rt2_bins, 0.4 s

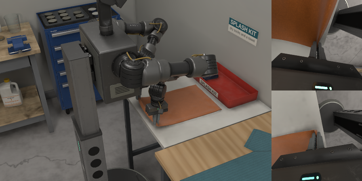R 237 -125 882, -6 0 -100, -100 0 6, 4. L 242 135 882, -7 0 -100, -100 0 7, 4. Base. Camera -326 -1337 1990, 29 78 -56, 92 -38 -5

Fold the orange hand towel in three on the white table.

0 161 128 168 128 138 128 255 161 127 167 128 139 128 254 128 128 128
